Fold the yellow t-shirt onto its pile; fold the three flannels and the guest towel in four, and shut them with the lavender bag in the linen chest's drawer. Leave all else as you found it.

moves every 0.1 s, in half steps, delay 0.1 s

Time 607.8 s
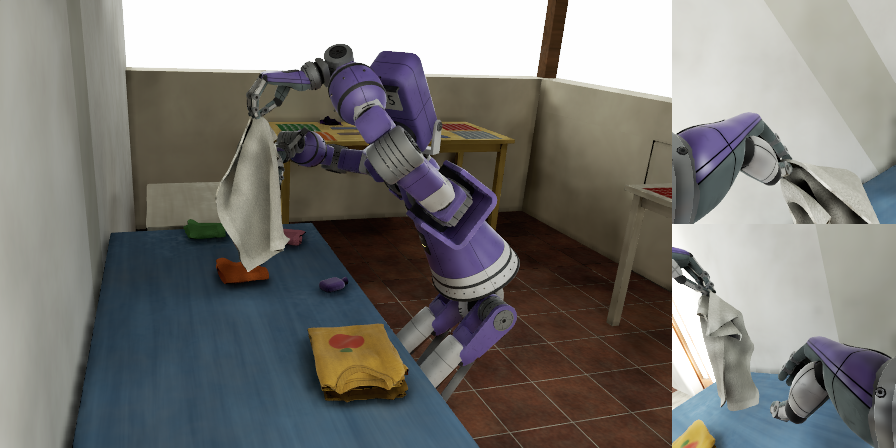C519 R459612659521555419412474460032t515523624i521570626m504570625r488571621e507619768 L456556601451586487584550522000t515456623i520443626m504447624r487451622e532568557

hold
hold
hold
hold
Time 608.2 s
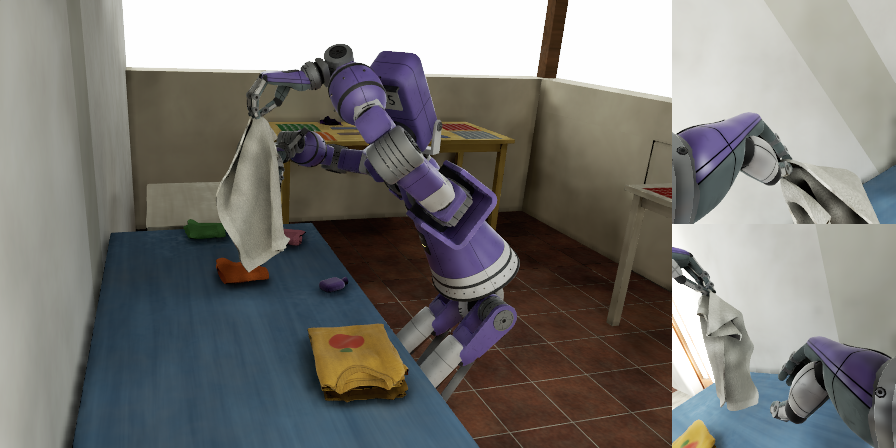C519 R459612659521555419412474460032t515523624i521570626m504570625r488571621e507619768 L456556601451586487584550522000t515456623i520443626m504447624r487451622e532568557

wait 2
R500502493499502497500t500496500i500504499m500505500r500504500 L496500499
R498504484499504494500t500494500i500506499m500507500r500507500 L492500497
R496508473498506492500r500506500 L488500497
R494510465499508490500i500503500 L485500497
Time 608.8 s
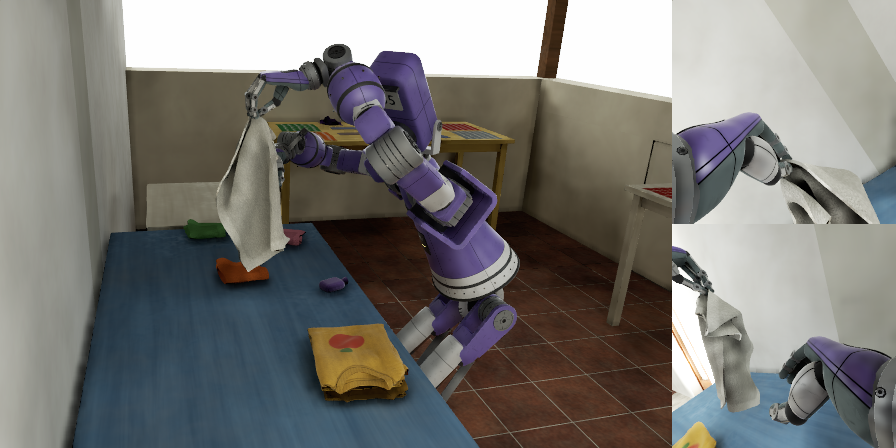C519 R459612656520554418410477462043t515518624i521576625m504576625r488577621e505620766 L455556600451587488584550522000t515456623i520443626m504447624r487451622e531568557

R494514458499510487500 L482500495
R494514455497512486500 L480500494
R494514455497514486500 L480500494
R495514453496514488500 L479500496
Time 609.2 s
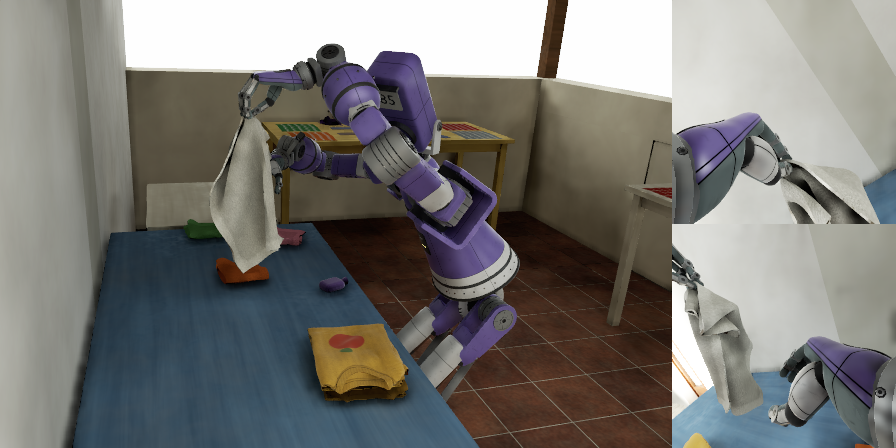C519 R457615647519551416406486470044t515517624i521577625m504577625r488578621e498625759 L451556599451587487584550522000t515456623i520443626m504447624r487451622e530569558

R497514455496514488500 L479500496
R495514453494514487500 L479500496
R494514455494512487500 L480498494
R495514453496512485500 L480498494
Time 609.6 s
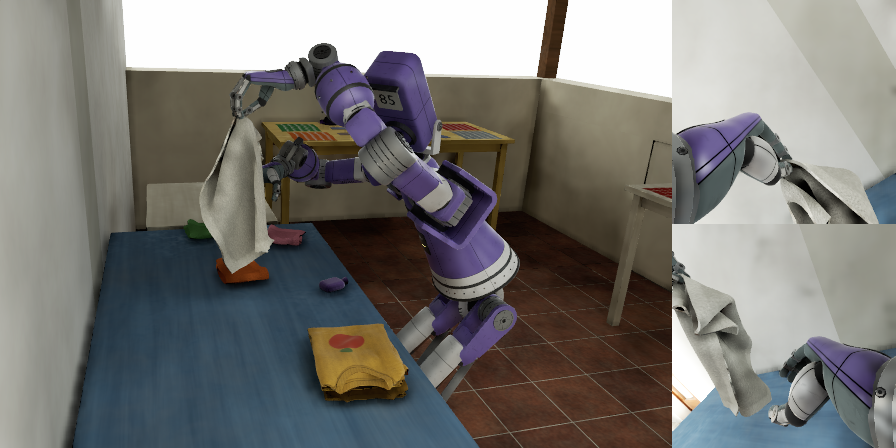C519 R456618638516547413403493479044t515517624i521577625m504577625r488578621e493629752 L447557599452587487584550522000t515456623i520443626m504447624r487451622e528569559

R494514455494514487500 L480500494
R495514453494514487500 L479500496
R497516455494514487500e480524451 L481500497
R497516455494514487500e481522449 L481500497
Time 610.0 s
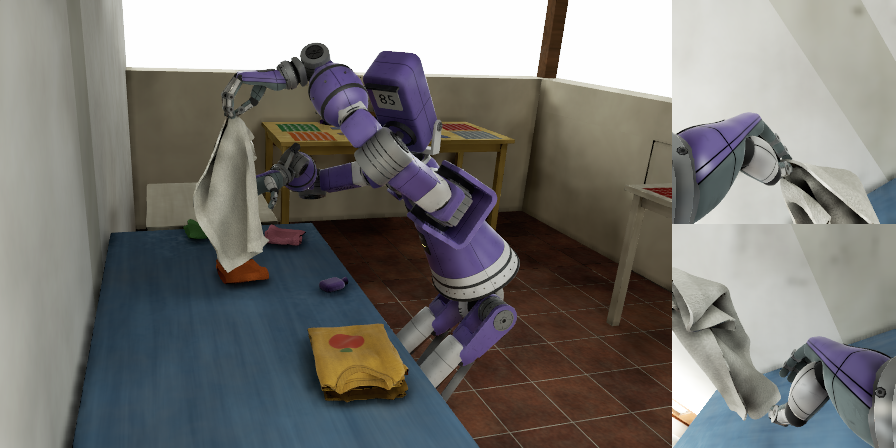C519 R455621627511541410401504489044t515517624i521577625m504577625r488578621e486637739 L442556597452587488584550522000t515456623i520443626m504447624r487451622e526569560

R495514453493514488500e483524446 L480500494
R495514453493514488500 L480500494
R494514455493514488500 L479498496
R497516455492516487500 L479498496
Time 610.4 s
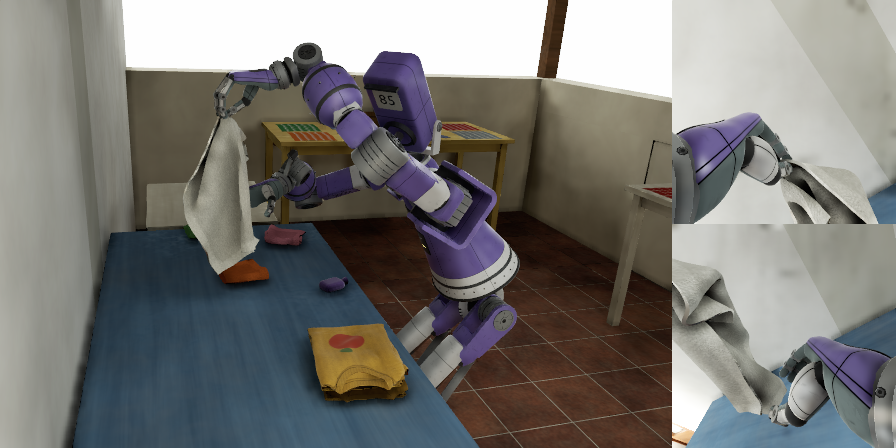C519 R454623618506537407401511498044t515517624i521577625m504577625r488578621e484640730 L438556596451587488584550522000t515456623i520443626m504447624r487451622e525570562

R497514457493514488500 L482500495
R497512462494512491500 L483500496
R497508472494510494500 L488500497e497496505
R499508480496508495500 L491500499e499494504
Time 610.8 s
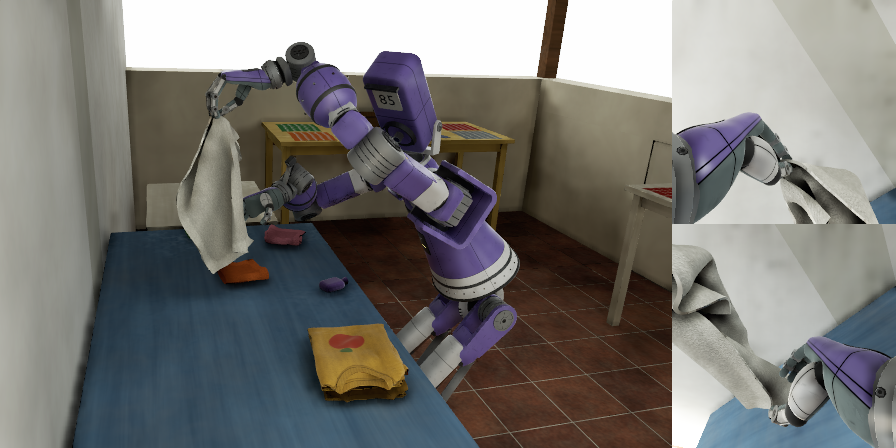C519 R452626609499531405402519507044t515517624i521577625m504577625r488578621e483647717 L434557595452587487584550522000t515456623i520443626m504447624r487451622e523570564

R499504490498504496500 L496498499
hold
hold
hold
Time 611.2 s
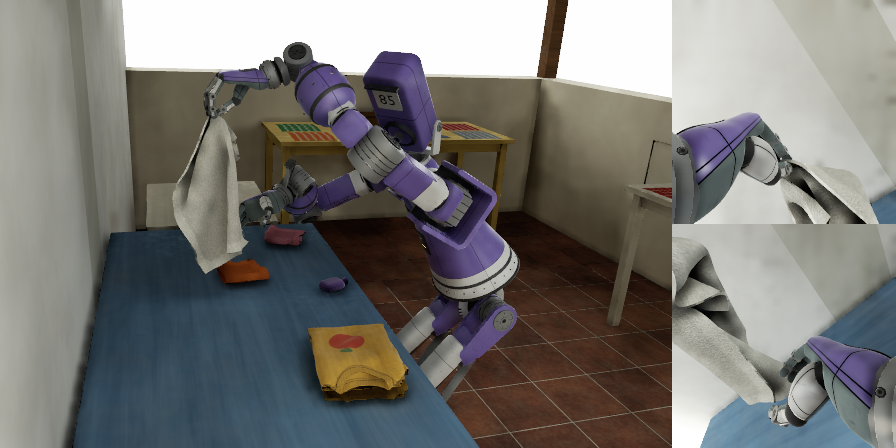C519 R452627608498530405403521509044t515517624i521577625m504577625r488578621e483647715 L433556595451587487584550522000t515456623i520443626m504447624r487451622e523569564

hold
hold
hold
hold
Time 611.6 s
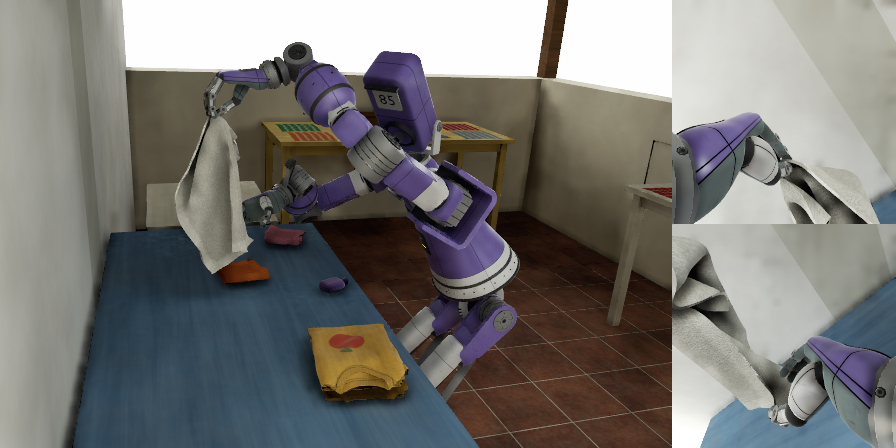C519 R452627608498530405403521509044t515517624i521577625m504577625r488578621e483647715 L433556595451586487584550522000t515456623i520443626m504447624r487451622e523570564

hold
hold
hold
hold
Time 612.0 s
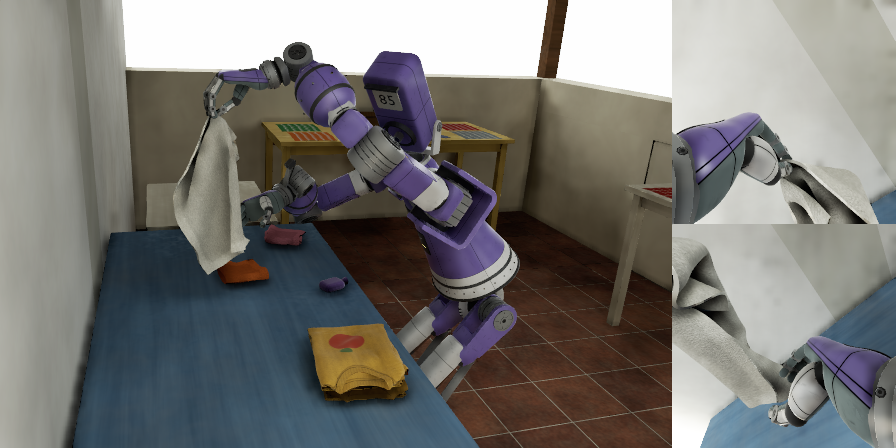C519 R452627608498530405403521509044t515517624i521577625m504577625r488578621e483647715 L433556595451586487584550522000t515456623i520443626m504447624r487451622e523570564

hold
hold
hold
hold
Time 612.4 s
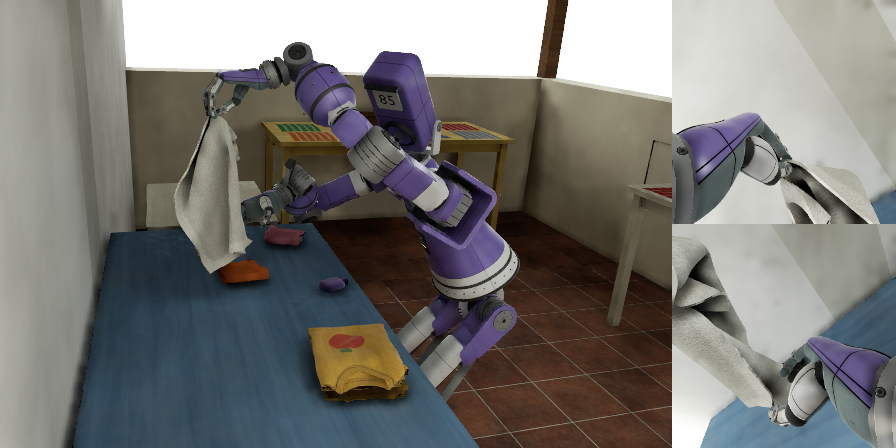C519 R452627608498530405403521509044t515517624i521577625m504577625r488578621e483647715 L433556595451586487584550522000t515456623i520443626m504447624r487451622e523570564

hold
hold
hold
hold
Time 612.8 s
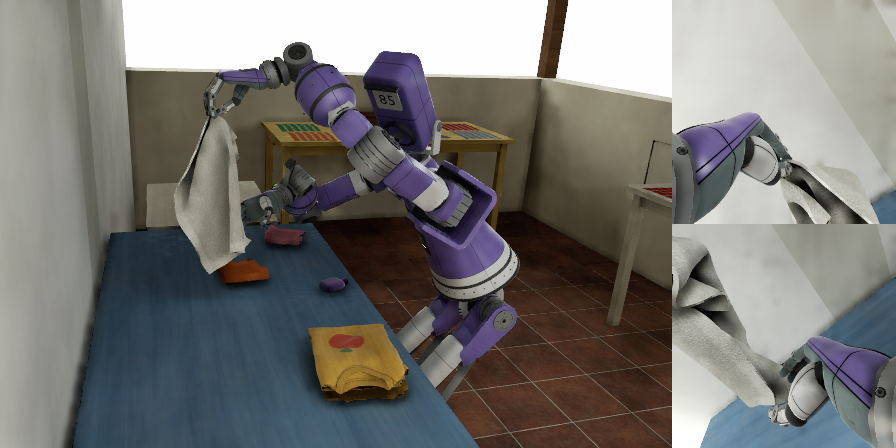C519 R452627608498530405403521509044t515517624i521577625m504577625r488578621e483647715 L433556595451586487584550522000t515456623i520443626m504447624r487451622e523570564

hold
hold
R499506483m500499500r500499500
R498512467t500501500m500501500
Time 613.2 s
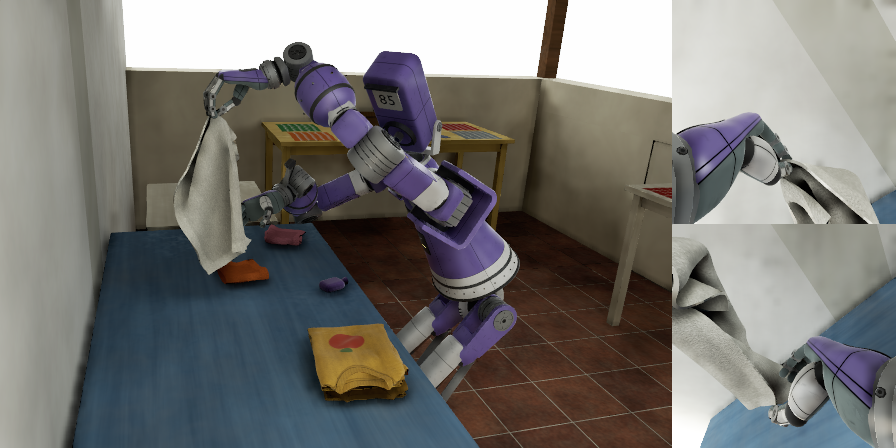C519 R452627607498530405403521509044t515517624i521577625m504577625r488577621e483648714 L433556596451586487584550522000t515456623i520443626m504447624r487451622e523570564

R498514460i500499500m500499500
R498512463i500501500m500501500r500499500e498500470
R499512466t501506500i500497500m500498500
R499512468t500501500i500499500r500499500
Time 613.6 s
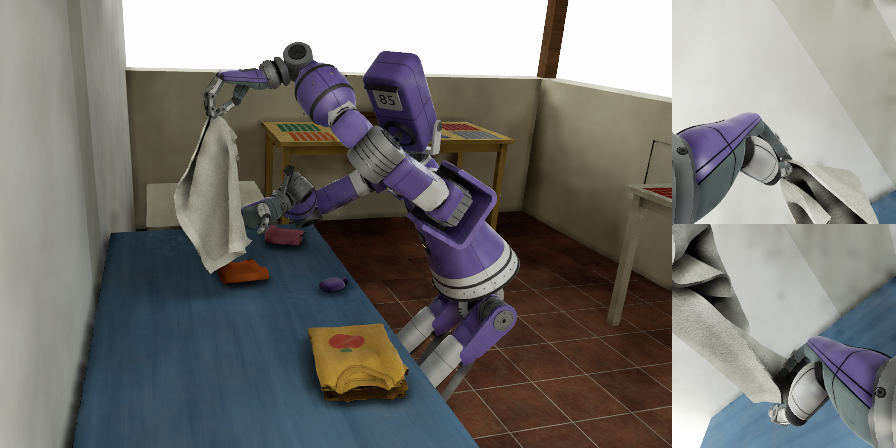C519 R452630599498530405403521509042t515519624i521576625m504577625r488576621e482648707 L433556595451586487584550522000t515456623i520443626m504447624r487451622e523569564

R499512473502500501500t501507499i500496500m500498500r500495500
R498508477t500498500i500499500r500499500
R498504484
R499504490i500501500
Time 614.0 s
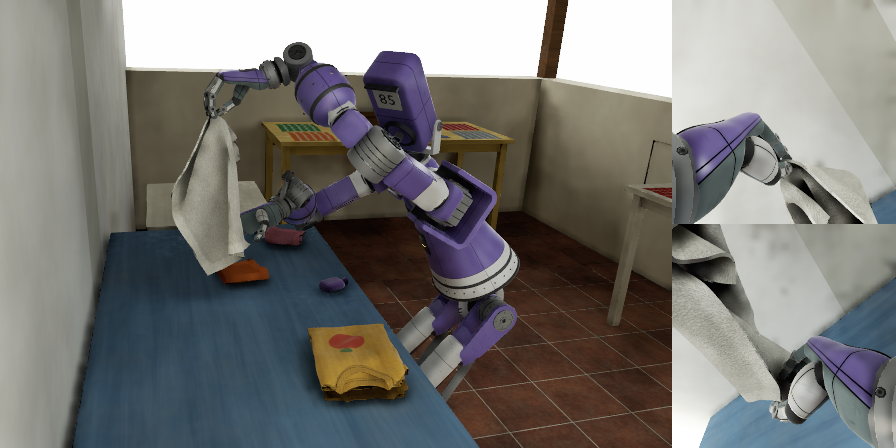C519 R451631594498531405403520509037t515522624i521573625m504575625r488574622e483649703 L433556595451586487584550522000t515456623i520443626m504447624r487451622e523569564

hold
hold
Rt500502500i500498500m500498500r500497500
R500500500t500504500m500499500r500495500
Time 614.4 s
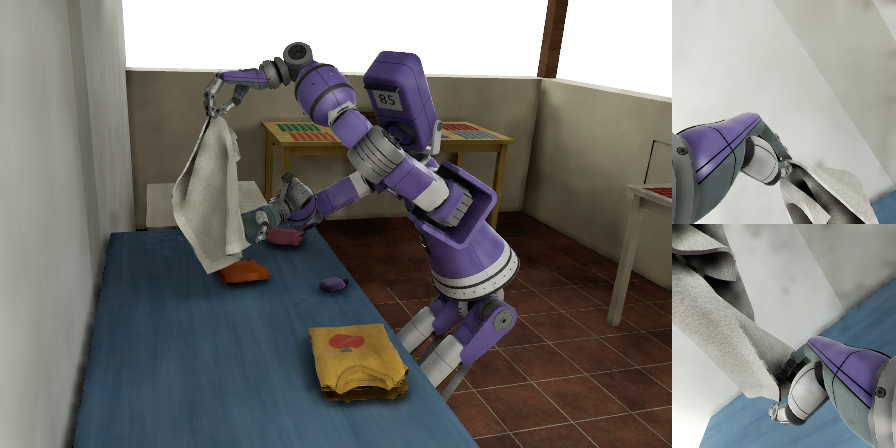C519 R451632593498531405403520509040t515519624i521574625m504574625r488574622e483649702 L433556595451586487584550522000t515456623i520443626m504447624r487451622e523569564

Rt501514498i500493499m500497500r500495500
R501500498t500501500i500499500m500500501r500499500
Rt501508498i500495499m500496499r500497500
Rt499496501i500500501m500498500r500499500
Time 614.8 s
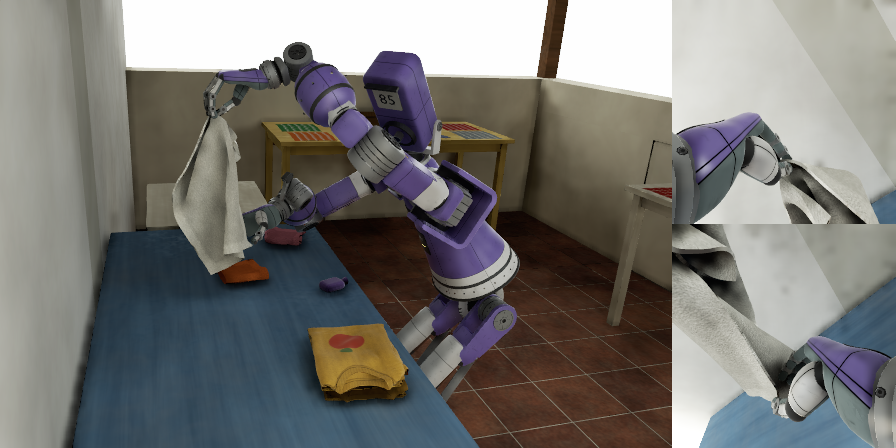C519 R451632593498531405403520509029t515527623i521570625m504572625r488570622e483649702 L433556595451586487584550522000t515456623i520443626m504447624r487451622e523569564

Rt500503500i500499500r500497500
Rt501514497i500493498m500496499r500497500
Rt502526491i499485496m500492498r500497500
R498500499t502525491i499485496m500491498r500497500
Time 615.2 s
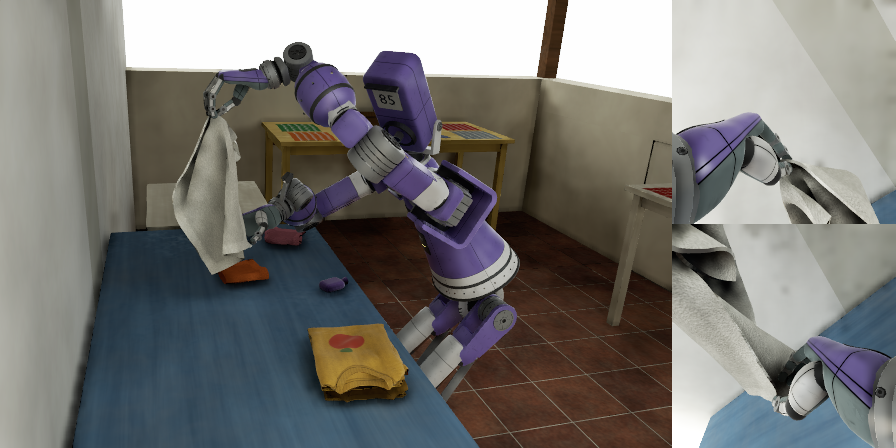C519 R451632593498531405403520509009t516540620i521561623m504567624r488566621e483649702 L433556595451586487584550522000t515456623i520443626m504447624r487451622e523569564

Rt502516493i499489497m500493498r500496500
Rt501509497i500493498m500494499r500495500
Ri500491497
Rt502508497i500489497m500496500r500496500
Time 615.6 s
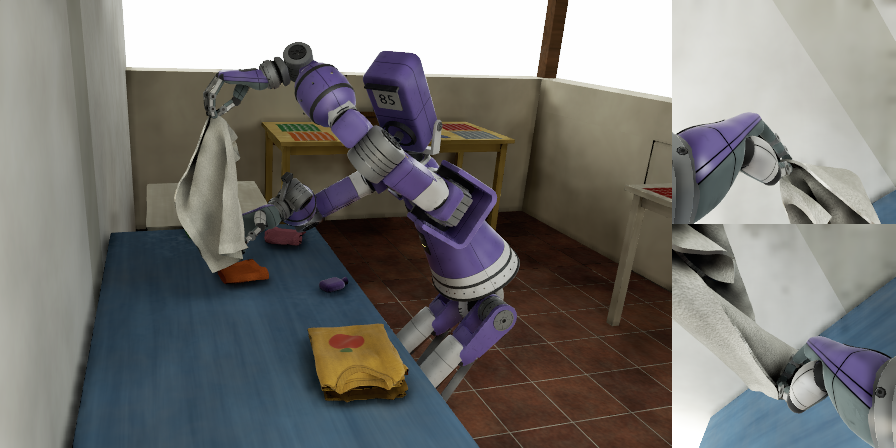C519 R451632593498531405403520509000t516550617i521558623m504558622r488561622e483649702 L433556595451586487584550522000t515456623i520443626m504447624r487451622e523569564

Rt502509496i499488496m500496500r500496500
R501502498t502510496i499487496
Rt502511495i499487495m500497499r500497500
Rt502512495i500486495m500497499r500497500
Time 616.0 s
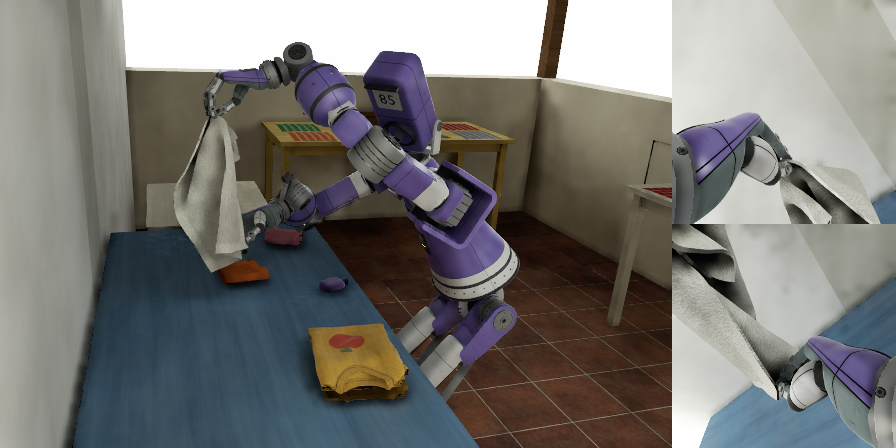C519 R451632592498531405403520509000t516551618i520557624m504555623r488557622e483649701 L433556595451586487584550522000t515456623i520443626m504447624r487451622e523569564

Rt503512494i500485494m500496499
Rt503512494r500498500
Rt503513494i499485494m501496499r500498500
hold
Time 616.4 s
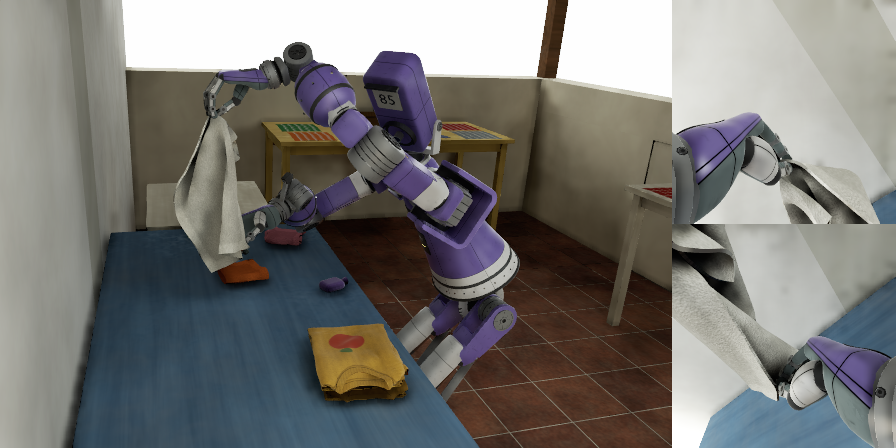C519 R451632592498531405403520509000t516551618i522557624m504554623r488554622e483649701 L433556595451586487584550522000t515456623i520443626m504447624r487451622e523569564

Rt503514493i498485494
Ri498484494m500496499r500499500
Rm500496498
Ri498483493r500499500
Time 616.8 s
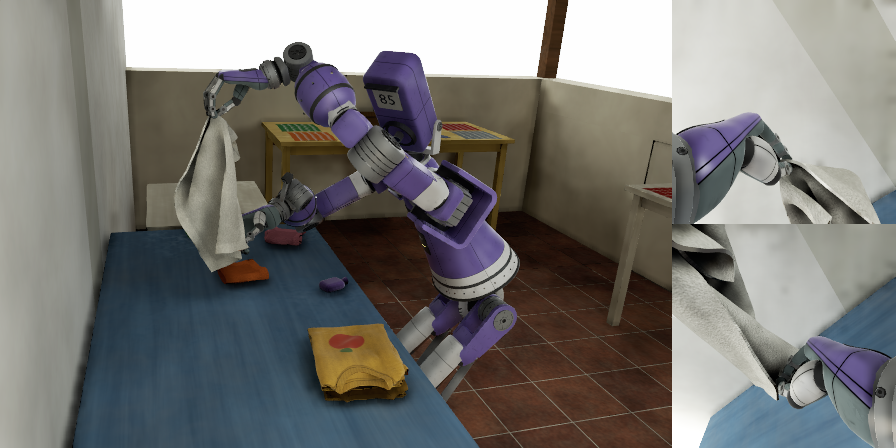C519 R451632592498531405403520509000t516552619i522556625m504553623r488553622e483649701 L433556595451586487584550522000t515456623i520443626m504447624r487451622e523569564

Rt502515492m500496498r500499500
hold
hold
hold
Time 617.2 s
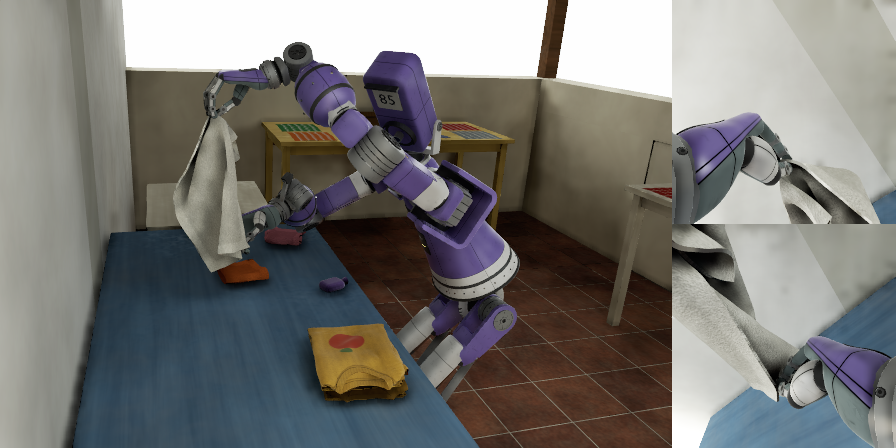C519 R451632592498531405403520509000t515552619i522556625m504553623r488552622e483649701 L433556595451586487584550522000t515456623i520443626m504447624r487451622e523569564

hold
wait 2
Ri498483493
hold
hold
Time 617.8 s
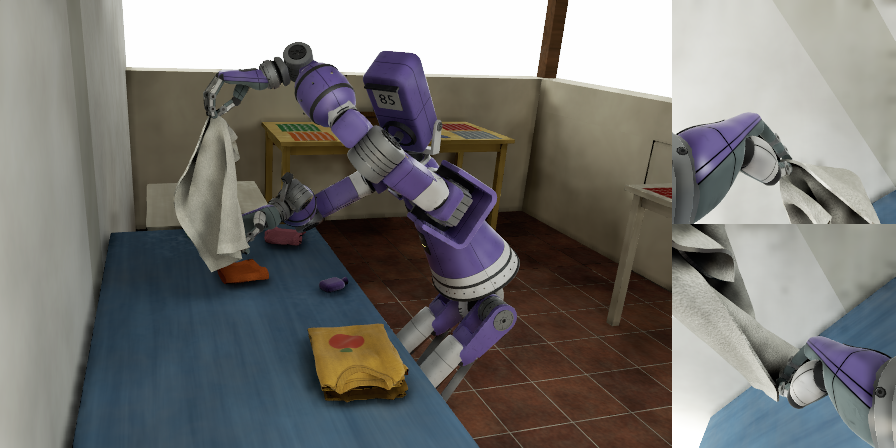C519 R451632592498531405403520509000t515552619i520557625m504553623r488552622e483649701 L433556595451586487584550522000t515456623i520443626m504447624r487451622e523569564

Rr500499500
Rt503514493i500483493
R501498506t502506498i500488496m500499500r500502500
R502496508t501491503i501498498m500504501r500507500
R504494512t500482505i500504500m500508502r500509500
R504494515t500484504i500503500m500506502r500506500
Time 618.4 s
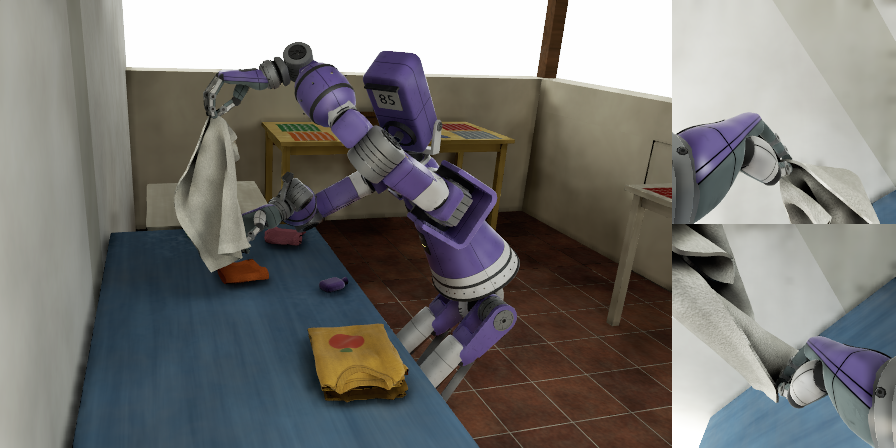C519 R451632594498531405403520509000t515548621i521557625m504555624r488556622e483649703 L433556595451586487584550522000t515456623i520443626m504447624r487451622e523569564

R504494519t500485503i500507501m500508501r500507500
R506494521498500499500t500494501i500503500m500503500r500504500
R506492521t500492500i500507500m500507500r500508500e497494522
R506492521t500497500i500502500m500502500r500502500
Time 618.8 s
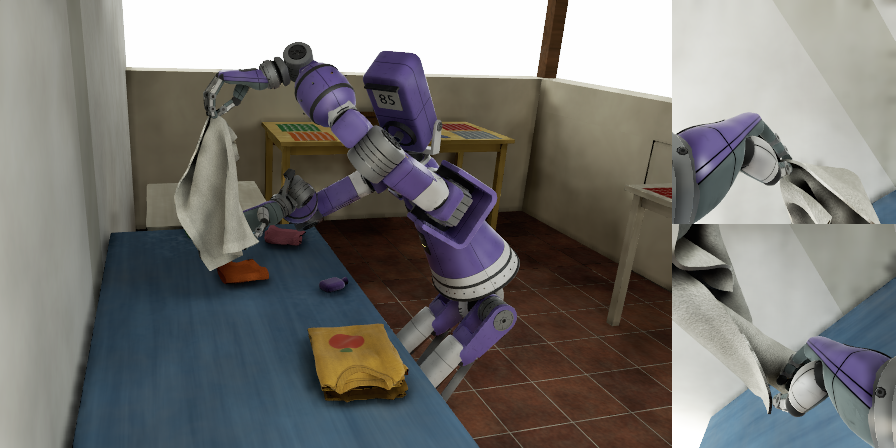C519 R453630598498530405403521509016t515531624i521562625m504563625r488563622e483649706 L433556595451586487584550522000t515456623i520443626m504447624r487451622e523569564

R504492519t500493500i500507500m500507500r500506500
R507494519t500497500i500502500m500502500r500502500
R504494519t500493500i500507500m500507500r500507500
R503494517t500498500i500502500m500502500r500502500
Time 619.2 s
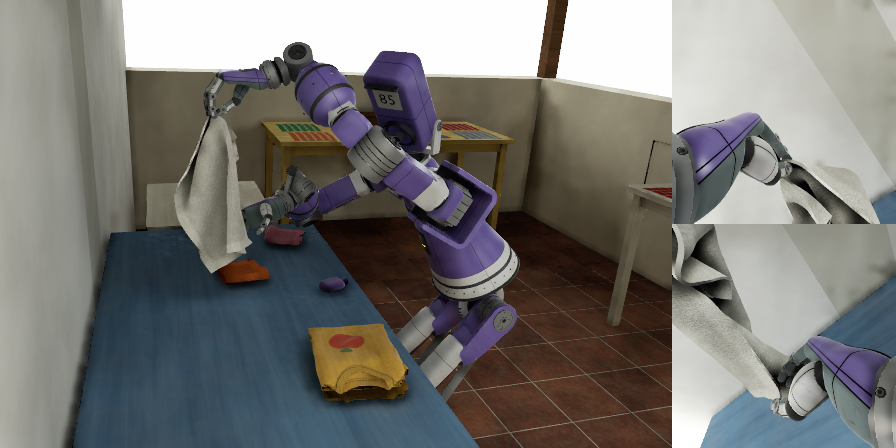C519 R454629602498530405403521509028t515525624i521568625m504568625r488569622e483648710 L433556595451586487584550522000t515456623i520443626m504447624r487451622e523569564

R502494511t500494500i500506500m500506500r500506500
R502496508
Rt500496500i500504500
hold
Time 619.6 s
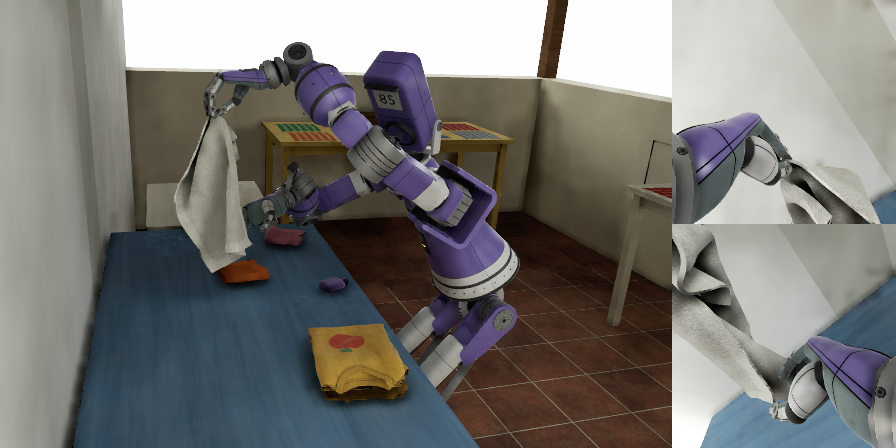C519 R454628604498530405403521509040t515520624i521574625m504574625r488575622e483648712 L433556595451586487584550522000t515456623i520443626m504447624r487451622e523569564

hold
hold
hold
hold
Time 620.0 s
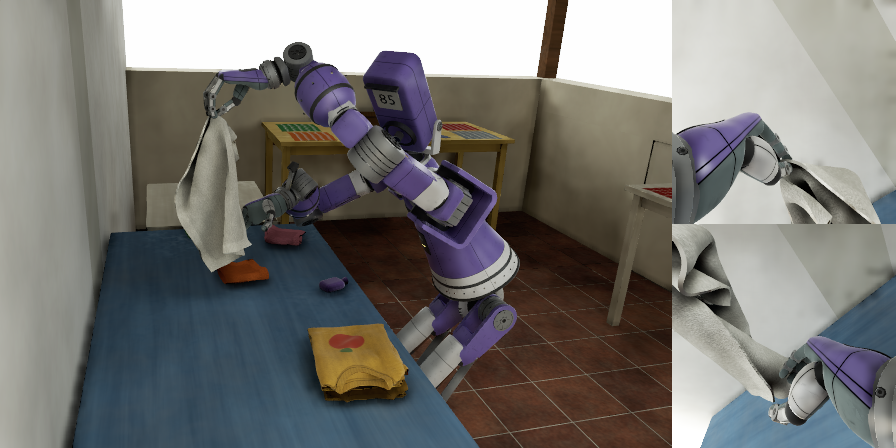C519 R454628604498530405403521509041t515519624i521575625m504575625r488576622e483648712 L433556595451586487584550522000t515456623i520443626m504447624r487451622e523569564

hold
hold
hold
hold
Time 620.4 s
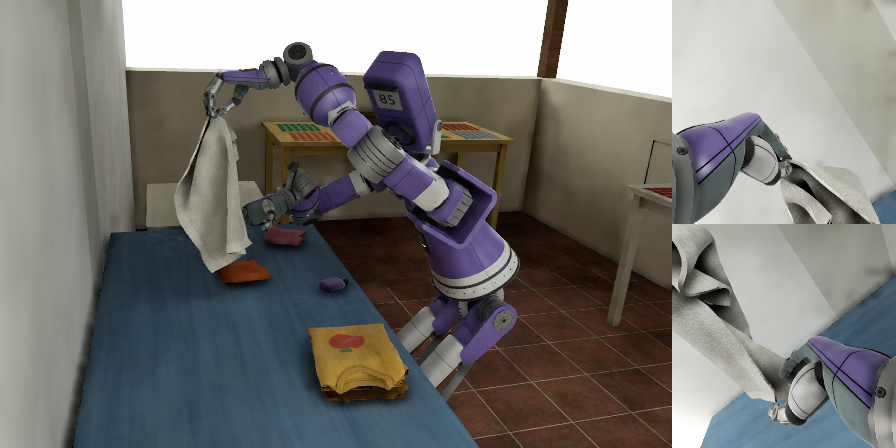C519 R454628604498530405403521509041t515519624i521575625m504575625r488576622e483648712 L433556595451586487584550522000t515456623i520443626m504447624r487451622e523569564

hold
hold
hold
hold
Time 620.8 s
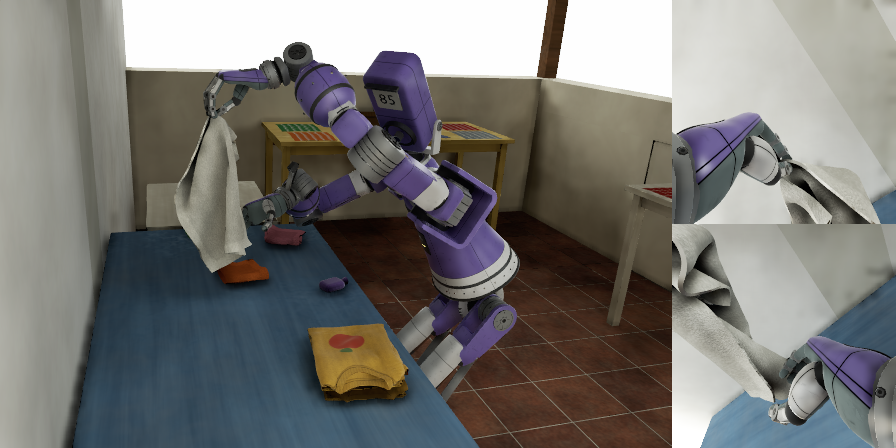C519 R454628604498530405403521509041t515519624i521575625m504575625r488576622e483648712 L433556595451586487584550522000t515456623i520443626m504447624r487451622e523569564

hold
hold
R497498512502498501500t500499500i500501500m500501500r500501500
R494498527503494502500t500498500m500502500r500502500 L503496499500502500500
R487496544504492505500i500501500 L503494499501506498500
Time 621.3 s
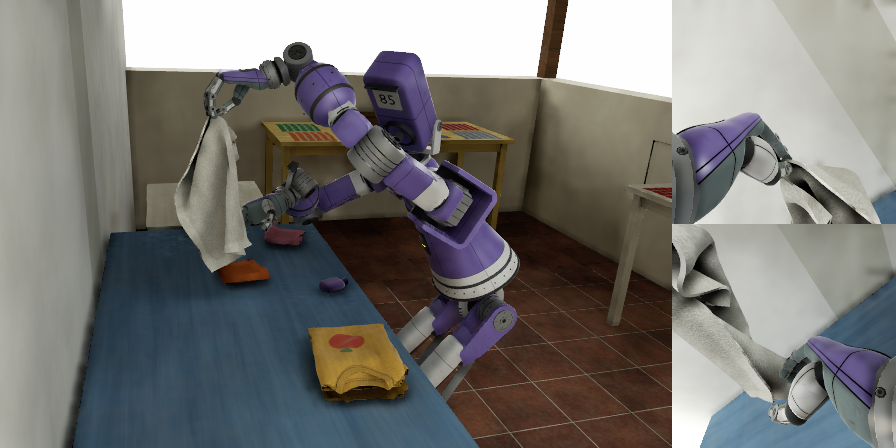C519 R454628606499531405402520508042t515518624i521576625m504575625r488576622e483648712 L433556595451586488584550522000t515456623i520443626m504447624r487451622e523569564

R482496555504492505500e503480567 L503492499501508498500
R481496562506490506500 L503492499500510500500
R482494563506490506500 L504492501500512500500
R488496547507490504500 L506492502500514500500
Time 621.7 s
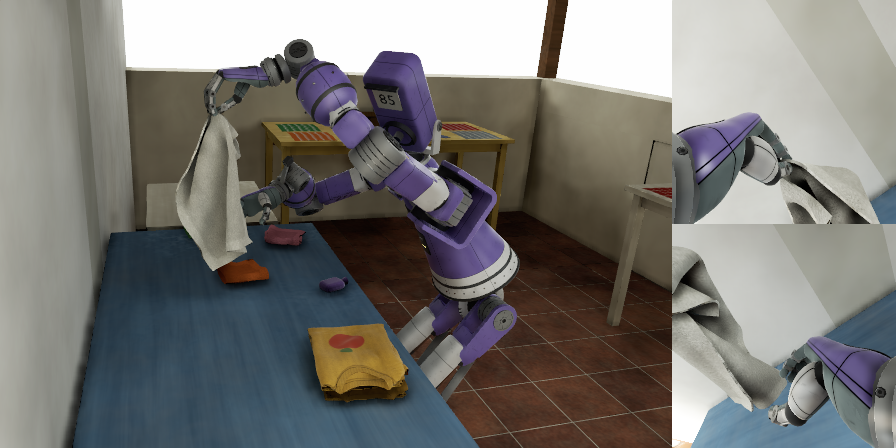C519 R450627619504535406401516501045t515517624i521576625m504577625r488577622e485643729 L434555596451587492585550515000t515456623i520443626m504447624r487451622e524570562

R490498529507490504500 L506492499500514500500
R493498514504492505500 L507494497500514500500
R496500507504492505500 L506496499500516500500
R497502505504492505500 L506494502500516500500
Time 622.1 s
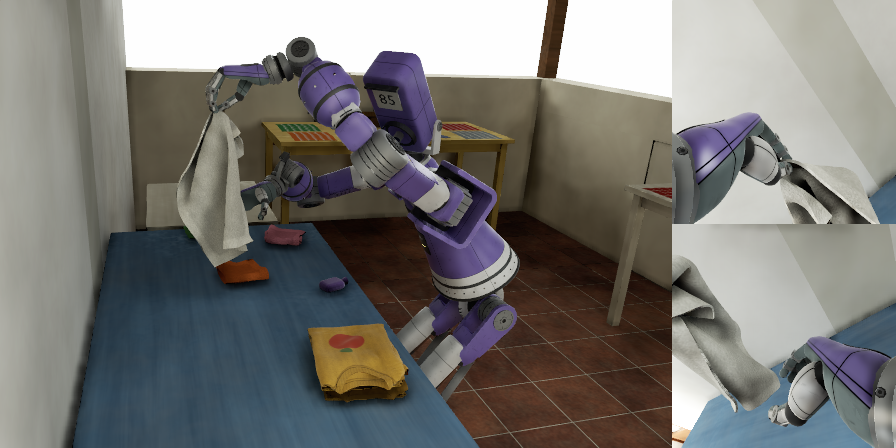C519 R449627624509538408401512495045t515517624i521576625m504577625r488577622e485640734 L435553596450587497587550506000t515456623i520443626m504447624r487451622e525571560

R495500504504492505500 L507494500500516500500
R496500502502494504500 L509494501500516500500
R497500501502494504500 L509496501500518500500
R496502502502492504500 L509496501500518500500
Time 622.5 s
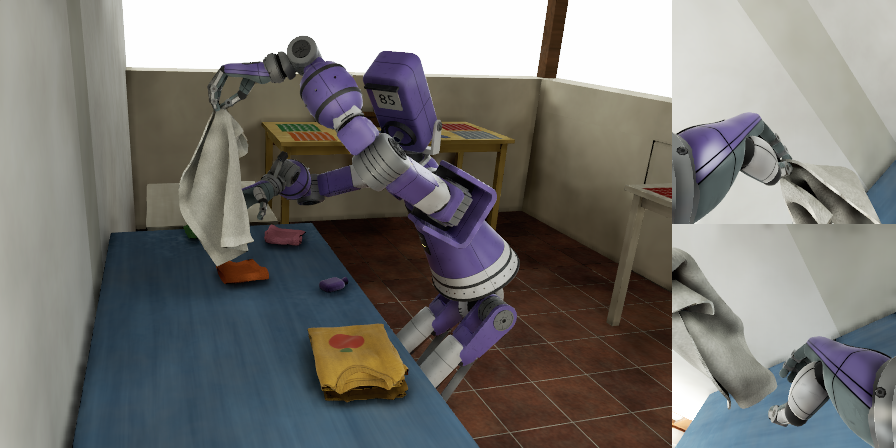C519 R448627624512540409401510491045t515517624i521576625m504577625r488577622e485639735 L437552596450587502587550497000t515456623i520443626m504447624r487451622e525572559

R494502501502492504500 L509494501501520498500
R494504501504494505500 L509494501501520498500
R494504501502494504500 L509494501500520500500
R494504501502494504500 L510496499502520501500
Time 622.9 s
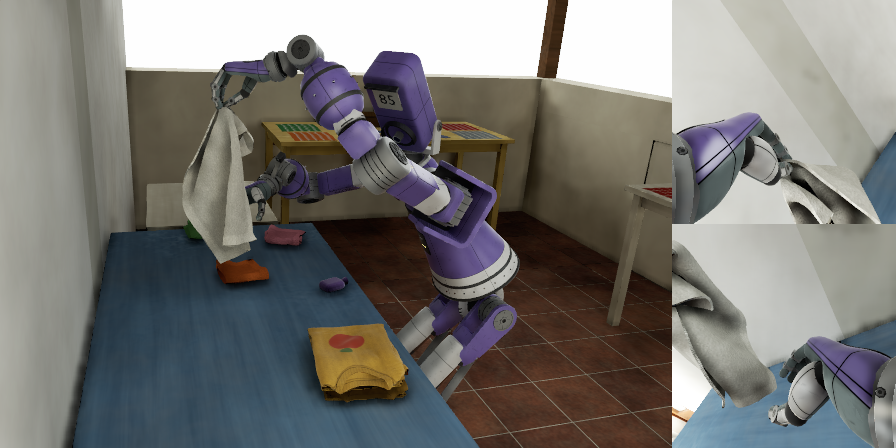C519 R447628625516543411401506486045t515517624i521576625m504577625r488577622e485637737 L439551597452587510585549483000t515456623i520443626m504447624r487451622e526574557

R494504501502494504500 L512496501502520501500i500520492
R494504498501494506500 L511496502500520500500
R493506500502494504500 L512496503500522500500e502500497
R493506500502494504500 L512496503500524500500i493515493
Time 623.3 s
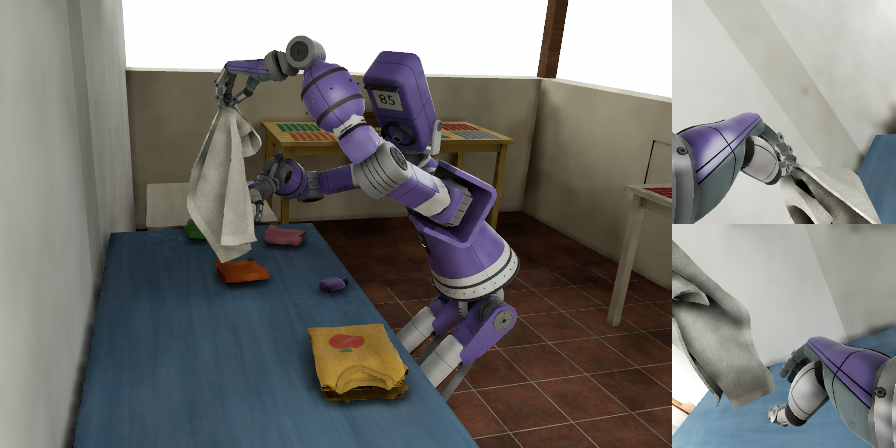C519 R446629625518545412402504481045t515517624i521576625m504577625r488577622e485637737 L441550597454587518581550470000t516455622i528448625m505446624r487451622e526576556

R491506499501496503500 L514494500500524500500t502478489
R492508497501496503500 L513496502500524500500
R492508497501496503500 L513498502500524500500i496516493
R491508499501496503500 L512498503500526500500
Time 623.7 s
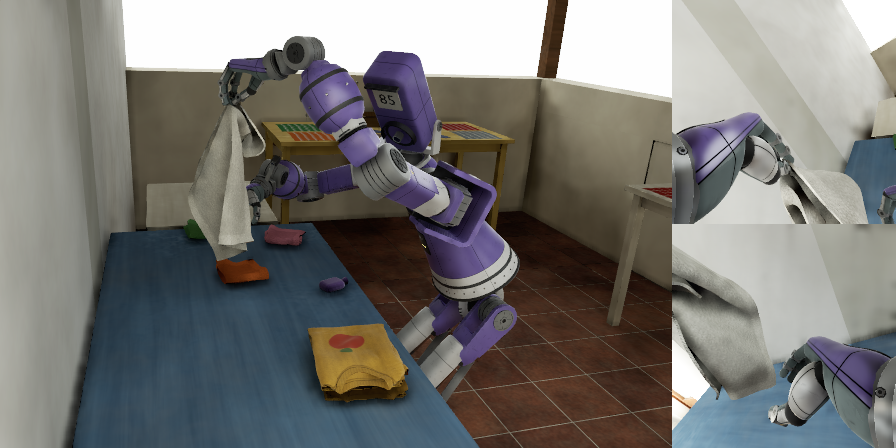C519 R445630624520546413402502478045t515517624i521576625m504577625r488577622e485637737 L444549598456587524576550458000t513453622i523446626m504446625r487451622e526577556

R491510499501496503500e497492501 L515496503501526498500
R492510497502496501500 L515498503501526498500
R491510499502496501500 L515498503500526500500
R492510497 L515498503500526500500
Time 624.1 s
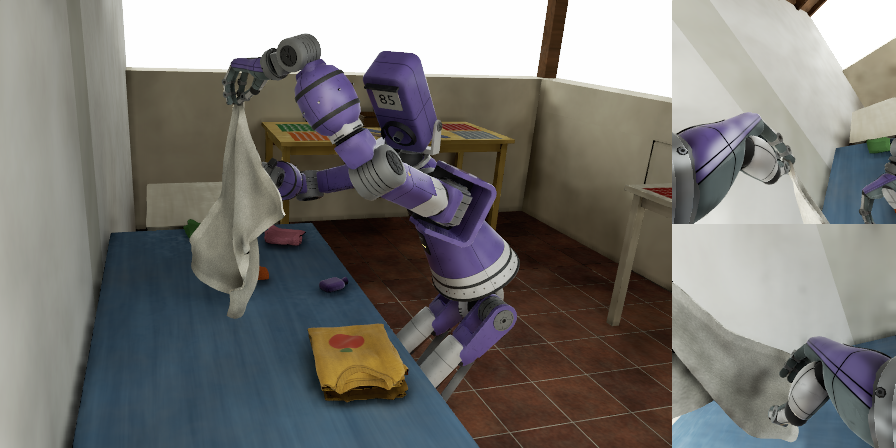C519 R443632624522547415403501475045t515517624i521576625m504577625r488577622e484636737 L448549599463587533565550443000t514453622i525446626m505448624r487451622e523578558

R491508499499498502500 L512498503500524500500
R494508498 L509500501500518500500
R496506499 L506500502500512500500
L504500501500508500500
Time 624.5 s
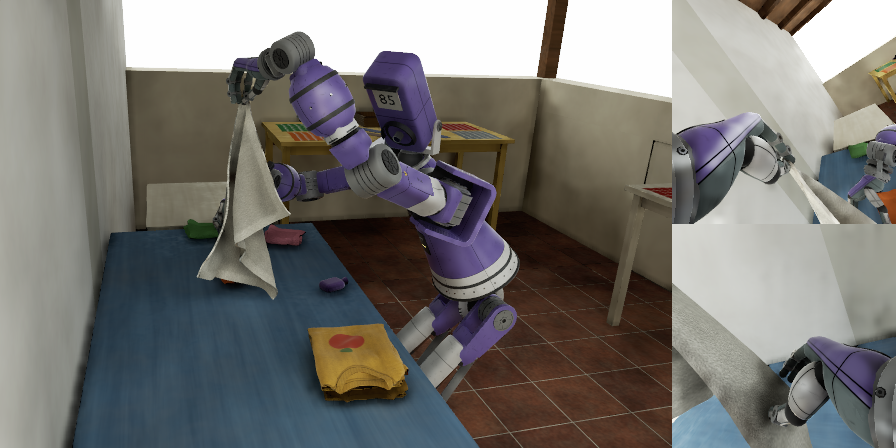C519 R441634624523547415403500474045t515517624i521576625m504577625r488578622e485636736 L450549599468587538557550434000t514453622i525446626m505448624r487451622e521577560

L502498501
hold
hold
hold
